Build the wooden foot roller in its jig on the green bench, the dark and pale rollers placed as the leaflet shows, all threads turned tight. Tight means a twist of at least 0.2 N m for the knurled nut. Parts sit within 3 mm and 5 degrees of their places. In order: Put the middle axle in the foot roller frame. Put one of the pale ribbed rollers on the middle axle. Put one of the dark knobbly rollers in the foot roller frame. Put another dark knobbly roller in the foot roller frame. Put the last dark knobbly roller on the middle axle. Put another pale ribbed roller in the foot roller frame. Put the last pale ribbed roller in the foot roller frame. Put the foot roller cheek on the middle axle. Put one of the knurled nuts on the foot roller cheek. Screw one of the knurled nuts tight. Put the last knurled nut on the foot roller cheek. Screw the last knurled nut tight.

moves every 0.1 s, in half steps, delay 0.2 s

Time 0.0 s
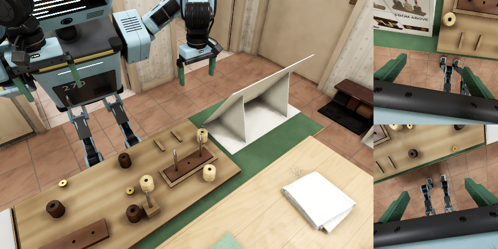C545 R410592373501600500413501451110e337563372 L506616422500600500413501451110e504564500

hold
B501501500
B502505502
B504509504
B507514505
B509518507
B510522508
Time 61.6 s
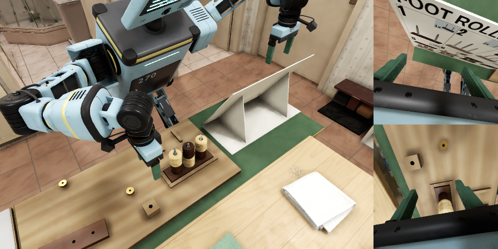C545 R466641345500600500441500581076e393596361 L587616457500600500422501437110e572564533

R425532438500508500500
R425532440498508500500
R425530440498508500500
R425530440500508500500
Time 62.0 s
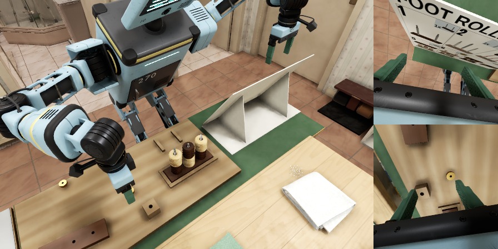C545 R449649331500600501446500584076e381601363 L587616457500600500422501437110e572564533

R425532440500508500500e471510512
R425532440500508500500e475508510
R427530442498506500500e483508507
R431528446498506500500
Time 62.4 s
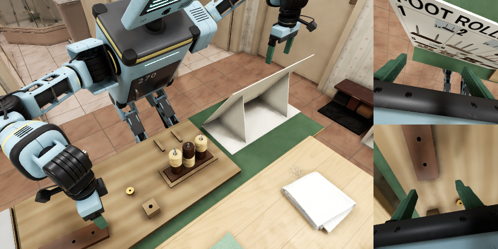C545 R432656318500600500451500587076e373605366 L587616457500600501422501437110e572564533

R444524455500506500500
R457518467500504502500
R474510480498502502500
R489504491
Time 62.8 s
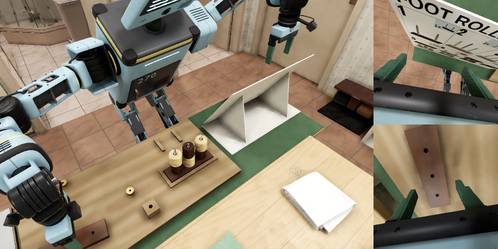C545 R418662307500600501455500589076e370607367 L587616457500600501422501437110e572564533

hold
hold
R502518502
R500536500
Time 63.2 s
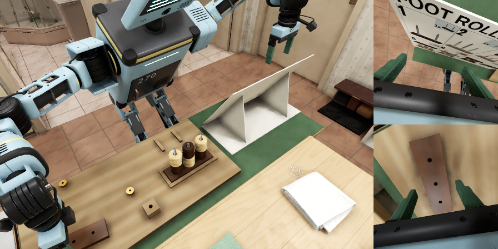C545 R416662305500600500455500589076e370607367 L587616457500600501422501437110e572564533

R500540500
R500534500
R500520500
R500508500
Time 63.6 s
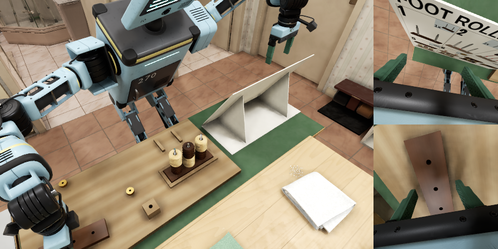C545 R416669305499600500455500589076e370609367 L587616457500600501422501437110e572564533

hold
hold
R500500500500500498460
R500500500500500498460
